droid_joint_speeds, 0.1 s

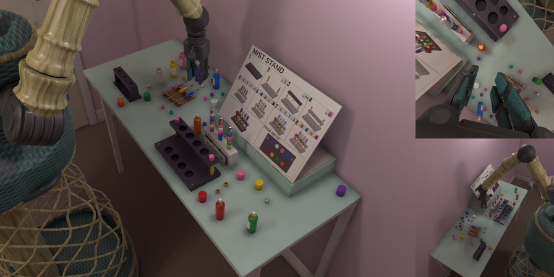R joints 148 -4 14 113 -8 -35 -6, 661 -76 1016, -1 -1 -100, -45 89 -1, 35. Torso joints 655. Base. Camera 25 -1104 1901, 39 59 -71, 83 -55 0

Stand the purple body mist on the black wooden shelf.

[-0.15, -0.31, 0.14, -0.39, 0.23, -0.17, 0.36, 0.69, 0.000, 0.000, 0.000, 0.00]
